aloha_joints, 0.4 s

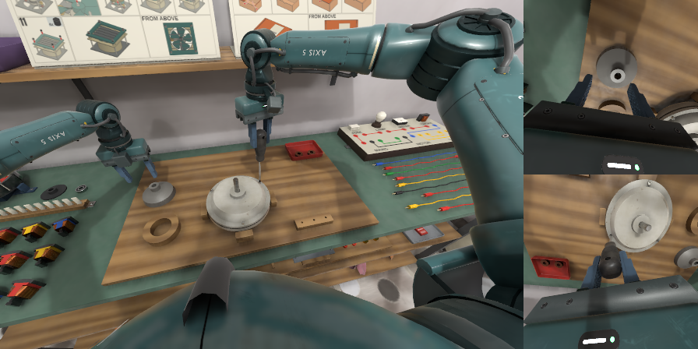R joints 111 24 -105 81 -69 87 34, 514 -103 245, 0 1 -100, -35 94 1, 31. L joints 87 37 -92 66 -91 86 -146, 583 274 120, 1 0 -100, 9 -100 0, 64. Torso joints 386. Base. Camera 109 -18 517, 70 -16 -70, -22 -98 0
[1.523, 0.647, -1.599, 1.148, -1.587, 1.497, -2.551, 0.58, 1.942, 0.416, -1.840, 1.416, -1.212, 1.512, 0.588, 0.28, 0.386, 0.000, 0.000, 0.000]

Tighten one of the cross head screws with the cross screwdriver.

[1.524, 0.646, -1.599, 1.145, -1.586, 1.498, -2.553, 0.58, 1.996, 0.393, -1.930, 1.414, -1.146, 1.456, 1.500, 0.20, 0.386, 0.000, 0.000, 0.000]
